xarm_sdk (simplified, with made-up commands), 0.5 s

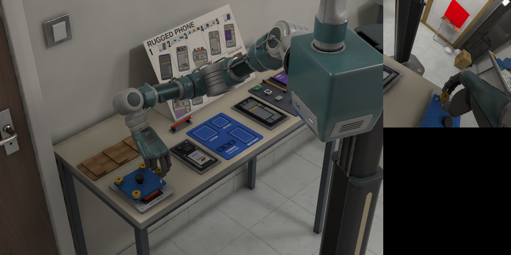R 434 -217 89, -1 0 -100, -35 94 0, 18, tips 15 29 124, 24 63 125, 6 63 125, -10 42 56, -22 42 51. Base. Camera 743 1048 1205, -25 -76 -60, -94 33 -2
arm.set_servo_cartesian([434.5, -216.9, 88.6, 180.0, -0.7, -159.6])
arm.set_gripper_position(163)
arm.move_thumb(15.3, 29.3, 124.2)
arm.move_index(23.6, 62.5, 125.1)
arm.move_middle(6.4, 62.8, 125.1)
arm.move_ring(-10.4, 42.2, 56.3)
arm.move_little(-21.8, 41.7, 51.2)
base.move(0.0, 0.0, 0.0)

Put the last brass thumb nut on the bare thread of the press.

arm.set_servo_cartesian([432.5, -217.5, 89.1, 180.0, -0.6, -159.6])
arm.set_gripper_position(35)
arm.move_thumb(16.1, 40.2, 121.2)
arm.move_index(22.9, 57.9, 124.0)
arm.move_middle(6.2, 57.7, 123.2)
arm.move_ring(-10.6, 42.4, 56.1)
arm.move_little(-21.2, 41.0, 51.4)
base.move(-0.1, 0.0, 0.0)
